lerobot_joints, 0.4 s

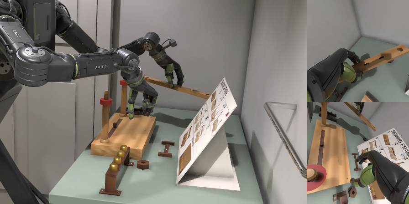R joints 60 45 -68 97 78 -57 -10, 501 -129 155, -5 2 -100, 56 83 -1, 60, tips 15 10 124, 24 85 126, 7 84 125, -10 40 66, -22 39 60. L joints 39 27 -27 94 8 -95 83, 594 277 180, 25 -20 -95, -54 -84 4, 31, tips 15 -26 123, 23 -71 125, 6 -71 124, -10 -43 56, -22 -42 51. Torso joints 461. Base. Camera 694 -1436 547, -11 96 -25, 99 13 7
{"right_j1.pos": 60.1, "right_j2.pos": 45.0, "right_j3.pos": -68.2, "right_j4.pos": 96.8, "right_j5.pos": 78.4, "right_j6.pos": -56.7, "right_j7.pos": -10.1, "right_grip.pos": 62, "right_thumb_x.pos": 14.9, "right_thumb_y.pos": 9.7, "right_thumb_z.pos": 124.3, "right_index_x.pos": 24.1, "right_index_y.pos": 84.7, "right_index_z.pos": 125.7, "right_middle_x.pos": 6.7, "right_middle_y.pos": 84.0, "right_middle_z.pos": 124.9, "right_ring_x.pos": -10.3, "right_ring_y.pos": 40.2, "right_ring_z.pos": 66.5, "right_little_x.pos": -21.7, "right_little_y.pos": 39.5, "right_little_z.pos": 59.6, "left_j1.pos": 39.0, "left_j2.pos": 27.3, "left_j3.pos": -27.3, "left_j4.pos": 94.4, "left_j5.pos": 8.4, "left_j6.pos": -95.3, "left_j7.pos": 83.3, "left_grip.pos": 32, "left_thumb_x.pos": 15.0, "left_thumb_y.pos": -25.6, "left_thumb_z.pos": 123.5, "left_index_x.pos": 23.1, "left_index_y.pos": -71.4, "left_index_z.pos": 124.6, "left_middle_x.pos": 5.6, "left_middle_y.pos": -71.4, "left_middle_z.pos": 124.2, "left_ring_x.pos": -10.4, "left_ring_y.pos": -42.7, "left_ring_z.pos": 56.1, "left_little_x.pos": -21.9, "left_little_y.pos": -41.7, "left_little_z.pos": 51.2, "t1.pos": 461.3, "forward.pos": 0.0, "left.pos": 0.0, "turn_left.pos": 0.0}

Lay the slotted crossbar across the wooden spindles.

{"right_j1.pos": 57.6, "right_j2.pos": 48.3, "right_j3.pos": -65.2, "right_j4.pos": 85.7, "right_j5.pos": 89.8, "right_j6.pos": -56.7, "right_j7.pos": -35.6, "right_grip.pos": 62, "right_thumb_x.pos": 14.7, "right_thumb_y.pos": 9.9, "right_thumb_z.pos": 124.3, "right_index_x.pos": 24.1, "right_index_y.pos": 84.9, "right_index_z.pos": 125.7, "right_middle_x.pos": 6.6, "right_middle_y.pos": 83.7, "right_middle_z.pos": 124.9, "right_ring_x.pos": -10.3, "right_ring_y.pos": 40.1, "right_ring_z.pos": 66.4, "right_little_x.pos": -21.1, "right_little_y.pos": 39.6, "right_little_z.pos": 58.9, "left_j1.pos": 43.3, "left_j2.pos": 26.3, "left_j3.pos": -27.3, "left_j4.pos": 109.0, "left_j5.pos": 14.8, "left_j6.pos": -112.4, "left_j7.pos": 80.7, "left_grip.pos": 17, "left_thumb_x.pos": 16.6, "left_thumb_y.pos": -43.4, "left_thumb_z.pos": 118.1, "left_index_x.pos": 22.2, "left_index_y.pos": -61.1, "left_index_z.pos": 122.4, "left_middle_x.pos": 5.5, "left_middle_y.pos": -62.4, "left_middle_z.pos": 121.9, "left_ring_x.pos": -10.2, "left_ring_y.pos": -42.6, "left_ring_z.pos": 56.1, "left_little_x.pos": -21.2, "left_little_y.pos": -40.9, "left_little_z.pos": 52.1, "t1.pos": 461.2, "forward.pos": 0.0, "left.pos": 0.1, "turn_left.pos": 0.0}
